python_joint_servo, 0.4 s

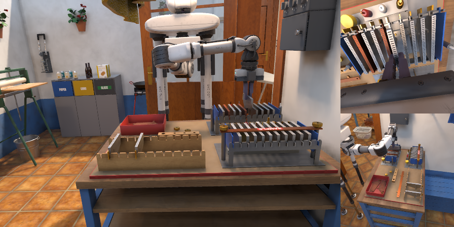R joints 19 103 -80 111 105 -94 -88, 596 276 162, 1 0 -100, -2 100 0, 8. Torso joints 682. Base. Camera 1578 -3 391, -96 -6 -29, -5 100 -5
arm.servo_j([0.339, 1.800, -1.401, 1.939, 1.838, -1.644, -1.529])
arm.gripper.move(0.008)
torso.move(0.682)
base.move(0.000, 0.000, 0.000)

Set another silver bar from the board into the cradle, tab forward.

arm.servo_j([0.342, 1.753, -1.481, 1.974, 1.764, -1.583, -1.515])
arm.gripper.move(0.000)
